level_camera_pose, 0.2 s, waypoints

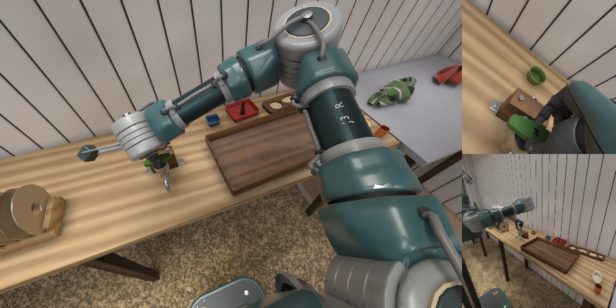R -219 447 331, -1 100 1, -36 -2 93, 9, tips 15 30 124, 15 64 125, 7 45 63, -10 43 56, -22 42 51. Base. Head -21 52. Camera 581, 0 79 61, 100 0 0
R445612333499600501464498593009t500500500i500500500m500500500r500500500l500500500 B500500500 E500500

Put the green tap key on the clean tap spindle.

R445613333499600501465498594000t501513496i502487496m500499500r500499500l501499501 E504499
